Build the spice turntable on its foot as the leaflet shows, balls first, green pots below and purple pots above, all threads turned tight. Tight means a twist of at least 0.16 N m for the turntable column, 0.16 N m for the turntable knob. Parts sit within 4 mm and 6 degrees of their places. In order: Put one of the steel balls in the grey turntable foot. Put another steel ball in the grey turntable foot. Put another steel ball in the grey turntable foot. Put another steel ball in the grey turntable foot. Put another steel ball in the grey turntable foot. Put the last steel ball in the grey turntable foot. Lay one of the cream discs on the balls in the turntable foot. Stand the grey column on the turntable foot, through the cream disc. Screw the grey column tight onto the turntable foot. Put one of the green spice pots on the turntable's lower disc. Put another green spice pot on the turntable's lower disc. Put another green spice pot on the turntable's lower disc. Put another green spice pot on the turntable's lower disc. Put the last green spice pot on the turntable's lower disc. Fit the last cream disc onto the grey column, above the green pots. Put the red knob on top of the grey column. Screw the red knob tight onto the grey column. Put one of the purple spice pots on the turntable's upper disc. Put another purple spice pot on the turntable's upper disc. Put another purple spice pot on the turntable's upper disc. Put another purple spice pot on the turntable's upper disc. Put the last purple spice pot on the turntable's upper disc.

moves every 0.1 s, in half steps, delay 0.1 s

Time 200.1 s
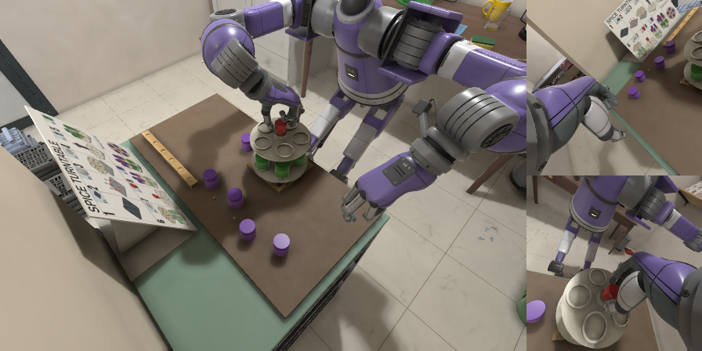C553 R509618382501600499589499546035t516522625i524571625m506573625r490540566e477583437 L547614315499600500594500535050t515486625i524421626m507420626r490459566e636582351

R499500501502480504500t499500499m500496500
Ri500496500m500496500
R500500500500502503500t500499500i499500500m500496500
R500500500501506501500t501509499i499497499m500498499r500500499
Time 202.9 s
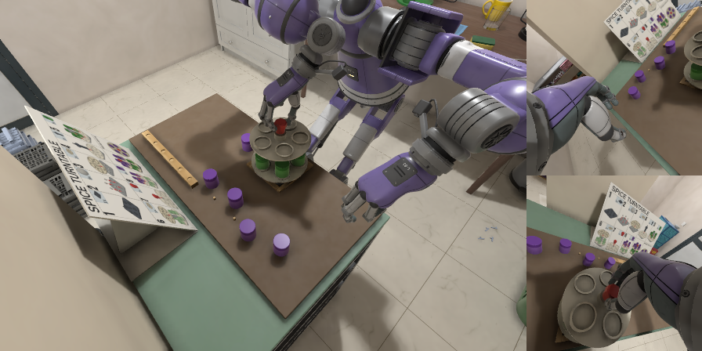C553 R509617382501600500402501481026t514526624i524566625m506568625r490543556e484553441 L547614315499600500594500535050t515486625i524421626m507420626r490459566e636583351

R500502500500524500500
hold
hold
hold
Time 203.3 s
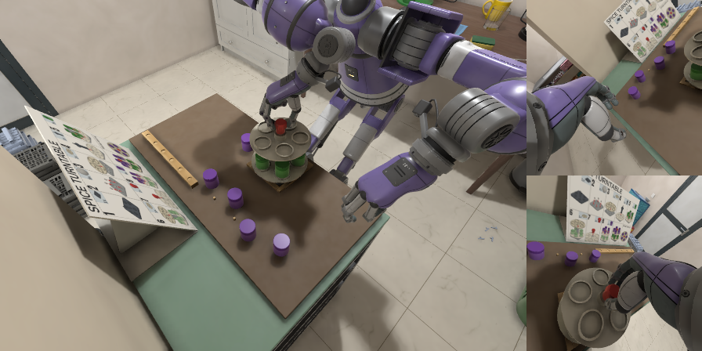C553 R509618382500600500400500508026t514526624i524566625m506568625r490543556e489554437 L547614315499600500594501535050t515486625i524421626m507420626r490459566e636583351

Rt502516496i499492498m500493498
R499500501500498500500t501505499i500497499m500498499
R499500501500496500500t500499500i500501500m500501500
R500500500500486500500t500499500
R500500500500452500500t499499500i499502500m500502500e480490525
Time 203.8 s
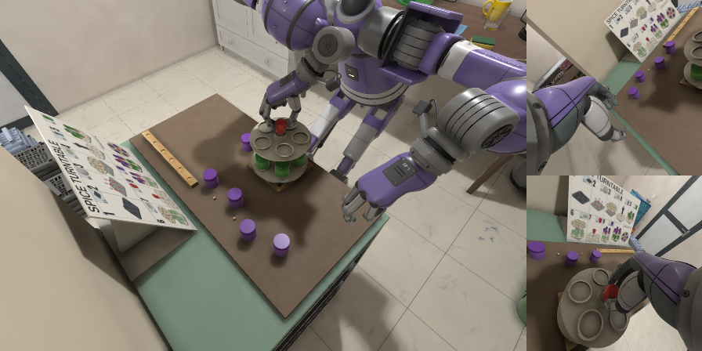C553 R509618382500600500400500507029t515524624i524567625m506568625r490543556e488554437 L547614315499600500594501535050t515486625i524421626m507420626r490459566e636583351

R499500501500416500500t499498500i500503500m500503500
R500500503500396500500t499495500i500507500m500506500r500499502e432512565
R501500501499394499500t500495500r500499505
R500500500499392499500r500498506
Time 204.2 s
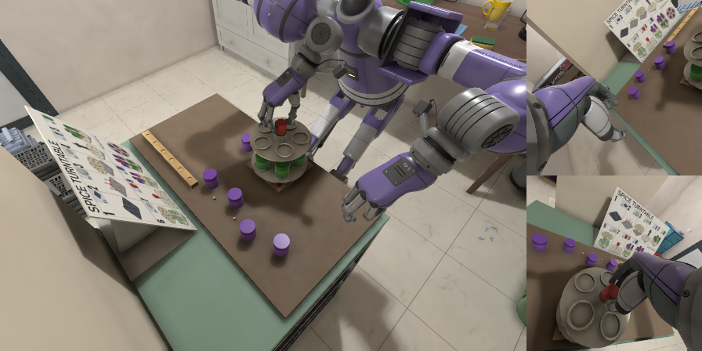C553 R509618382500600501410500456035t514521624i524571625m506572625r490542556e480554445 L547614315499600500594501535050t515486625i524421626m507420626r490459566e636583351

R500498500499392499500t501499500r500498506
R500500500499394499500r500499505
R499500499499394499500
R499500499499398499500r500500502e465546549
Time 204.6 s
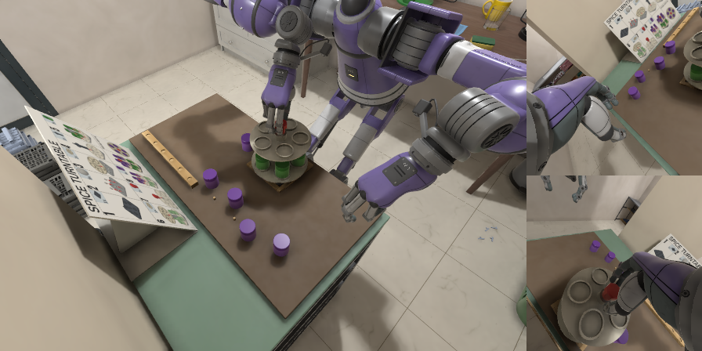C553 R509618382500600501467501406042t515518624i524575625m506575625r490540564e466562461 L547614315499600500594501535050t515486625i524421626m507420626r490459566e636583351

R499498499499404499500
R499498499499406499500r500500501
R499500499500406497500e493544490 Le499500501
R499500499500406497500
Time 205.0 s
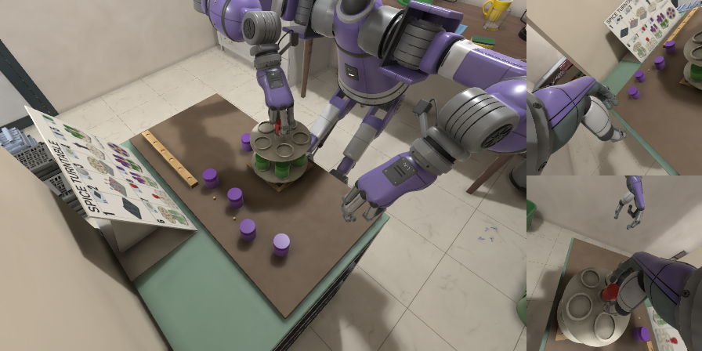C553 R509618382499600500538501407042t515518624i524575625m506575625r490540566e460572467 L547614315499600500594501535050t515486625i524421626m507420626r490459566e636582352

R500500497500400500500
R501500499500396500500e524540430
R501500499500394500500
R501500499500394500500e548512413
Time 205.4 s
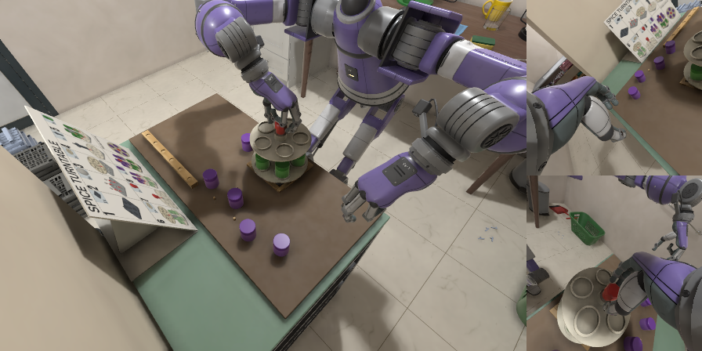C553 R509618382500600500590500456042t515518624i524575625m506575625r490540566e463581458 L547614315499600500594501535050t515486625i524421626m507420626r490459566e636582352

R500502500501394501500
R500500500501390501500t500505500i500495500m500496500e569492411
R501502501501392501500e572480420
R503500500500410503500t500505500i500495500m500496500
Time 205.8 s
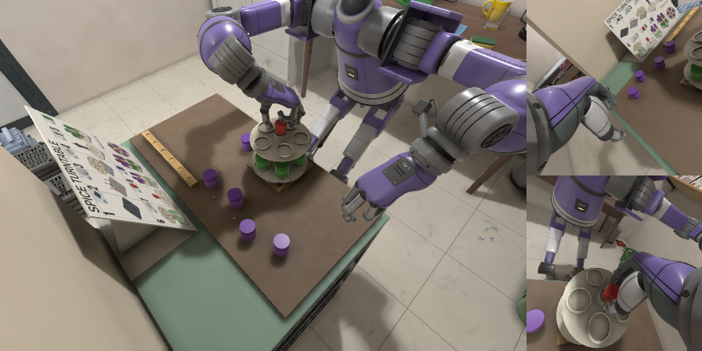C553 R509618382501600500595499532040t515519624i524574625m506575625r490540566e474583440 L547614315500600500594500535050t515486625i524421626m507420626r490459566e636582352

R500498500500448503500t500504500i500495500m500496500
R499498501502476504500t500501500i500495500m500496500
Rt500499500i500495500m500496500
R500500500500502503500i499500500m500496500
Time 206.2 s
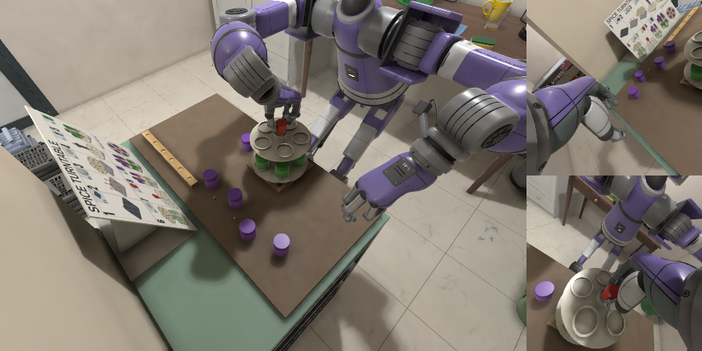C553 R509618382501600500572499569030t515523625i524568625m506569625r490540566e483581432 L547614315499600500594501535050t515486625i524421626m507420626r490459566e636582352

R499500499499506501500t500504499i499499500m500499500
R499500499500514500500t501511498i499495499m500497499r500500498
R499502499500530500500t501516497i499492498m500494498r500500497e479498519
R500502500500554500500t501516496i499491497m500493497
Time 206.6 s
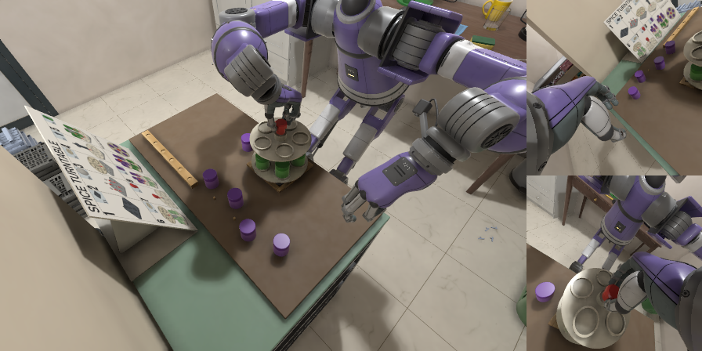C553 R509617382500600500575500566029t515524624i523567626m506568625r490540566e482581432 L547614315499600500594501535050t515486625i524421626m507420626r490459566e636582352

R500500500500582500500m500492497r500500497e444504557
R499500499500602500500t502517496i499490498m500491497r500500497
R499500499500612500500t502519495i499490498e434492592
R500500500499614499500t503520494i498489497m499490496r500500497
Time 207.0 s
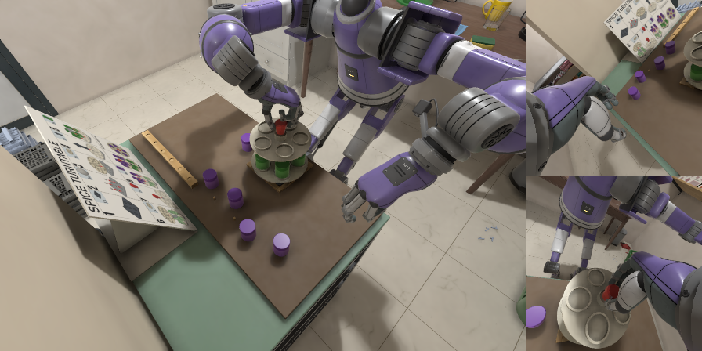C553 R509618382499600500598501519027t515525624i524567625m507567625r490540562e472581443 L547614315499600500594501535050t515486625i524421626m507420626r490459566e636582352

R499500501499610499500
R497500500499608499500r500501497e469462580
R499500499499604499500
R500500500499600499500
